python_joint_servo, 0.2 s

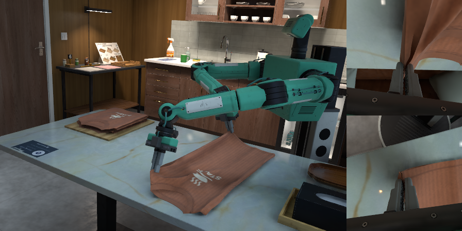R joints 85 18 -99 112 -77 84 -130, 372 3 838, -36 -4 -93, -64 74 21, 4. L joints 93 31 -114 52 81 -67 68, 825 410 839, 25 33 -91, -66 75 9, 5. Torso joints 562. Base. Camera 990 1397 1338, -21 -94 -28, -98 20 6
right.servo_j([1.485, 0.317, -1.720, 1.959, -1.344, 1.459, -2.271])
right.gripper.move(0.004)
left.servo_j([1.620, 0.534, -1.995, 0.912, 1.417, -1.173, 1.180])
left.gripper.move(0.005)
torso.move(0.562)
base.move(0.000, 0.000, 0.000)

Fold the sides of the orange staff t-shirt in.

right.servo_j([1.456, 0.369, -1.722, 1.935, -1.345, 1.448, -2.356])
right.gripper.move(0.006)
left.servo_j([1.592, 0.465, -2.005, 0.823, 1.424, -1.163, 1.162])
left.gripper.move(0.000)
torso.move(0.559)
